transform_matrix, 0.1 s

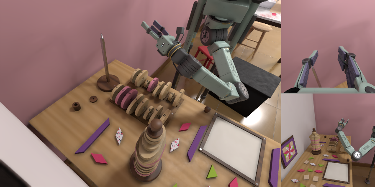R 570 -269 388, -41 -88 24, -88 32 -35, 60. Base. Camera 1177 -42 695, -60 -24 -76, -43 90 6
matrix: -0.233 -0.880 -0.415 0.570 0.359 0.318 -0.877 -0.269 0.904 -0.354 0.241 0.388; gripper: 0.060
base: 0.000 0.000 0.000

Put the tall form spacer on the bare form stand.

matrix: -0.207 -0.955 -0.210 0.594 0.387 0.117 -0.915 -0.288 0.898 -0.271 0.345 0.375
